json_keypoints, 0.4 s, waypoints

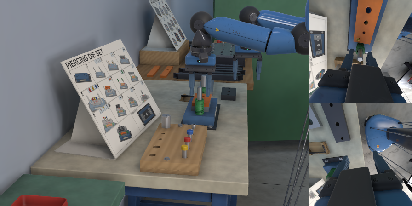R 305 -164 108, 0 1 -100, -99 11 0, 75. L 493 80 112, 0 -1 -100, -99 14 0, 42. Base. Camera 579 1573 513, 4 -96 -28, -100 -4 -1
{"right": {"points": [305.4, -164.2, 227.8, 352.5, -168.6, 107.8, 258.4, -158.5, 107.8]}, "left": {"points": [492.7, 80.4, 231.9, 462.7, 83.9, 111.8, 523.7, 75.2, 112.1]}, "base": [0.0, 0.0, 0.000]}

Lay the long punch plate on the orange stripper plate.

{"right": {"points": [353.2, -245.4, 219.6, 400.8, -250.3, 99.6, 305.5, -239.1, 99.7]}, "left": {"points": [498.3, 93.9, 266.4, 468.2, 97.5, 146.2, 529.2, 88.7, 146.5]}, "base": [-0.4, -0.2, 0.000]}
